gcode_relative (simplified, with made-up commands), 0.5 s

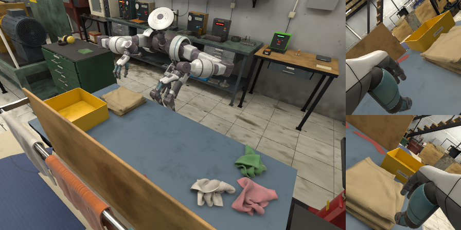R 728 52 155, 21 2 -98, 97 8 21, 49, tips 21 23 153, 30 93 155, 5 93 155. L 719 476 142, 34 1 -94, -91 26 -33, 49, tips 21 -24 153, 30 -93 155, 5 -93 154. Base. Camera 1586 1185 825, -65 -45 -61, -60 80 5

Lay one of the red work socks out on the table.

T1 G91 G1 X0.0 Y0.0 Z0.0 A0.0 B0.0 C0.0 S48.8
T2 G91 G1 X23.2 Y-23.9 Z-12.4 A-0.9 B-2.0 C-5.0 S48.3
